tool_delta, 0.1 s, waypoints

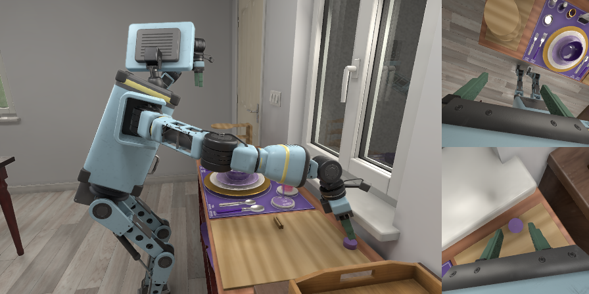R 381 454 636, 41 91 -7, -19 0 -98, 53. L -126 54 1418, 0 100 0, 28 0 -96, 110. Base. Camera 524, 0 29 96, 100 1 0

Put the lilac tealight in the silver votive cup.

R500499518 L500500501500500500500 B500500500
